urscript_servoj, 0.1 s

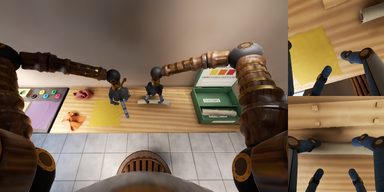R joints 28 88 -121 101 -99 60 34, 622 -82 85, 0 0 -100, -74 -67 0, 106, tips 0 -62 179, 64 0 179, 0 64 179, -64 0 179. L joints 43 93 -121 119 -104 61 14, 550 175 129, 0 0 -100, 42 -91 0, 39, tips 0 30 179, 143 0 160, 0 -30 178, -145 0 159. Torso joints 461. Base. Head 0 56. Camera 109 1 873, 55 0 -83, 0 -100 0
servoj([0.4829, 1.5391, -2.1129, 1.7649, -1.7314, 1.0457, 0.5962]) # right
rq_move(116) # right
set_thumb([0.000, -0.062, 0.179]) # right
set_index([0.064, 0.000, 0.179]) # right
set_middle([0.000, 0.064, 0.179]) # right
set_ring([-0.064, 0.000, 0.179]) # right
servoj([0.7424, 1.6242, -2.1154, 2.0730, -1.8140, 1.0696, 0.2469]) # left
rq_move(204) # left
set_thumb([0.000, 0.030, 0.179]) # left
set_index([0.143, 0.000, 0.160]) # left
set_middle([0.000, -0.030, 0.178]) # left
set_ring([-0.145, 0.000, 0.159]) # left
set_torso([0.461])
set_base([0.000, 0.000, 0.0000])
set_head([-0.0011, 0.9781])

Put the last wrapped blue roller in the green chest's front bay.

servoj([0.4777, 1.5200, -2.1267, 1.7464, -1.7460, 1.0332, 0.5931]) # right
rq_move(127) # right
set_thumb([0.000, -0.058, 0.179]) # right
set_index([0.059, 0.000, 0.179]) # right
set_middle([0.000, 0.059, 0.179]) # right
set_ring([-0.059, 0.000, 0.179]) # right
rq_move(203) # left
set_index([0.147, 0.000, 0.156]) # left
set_ring([-0.147, 0.000, 0.157]) # left
set_base([0.000, 0.000, 0.0001])
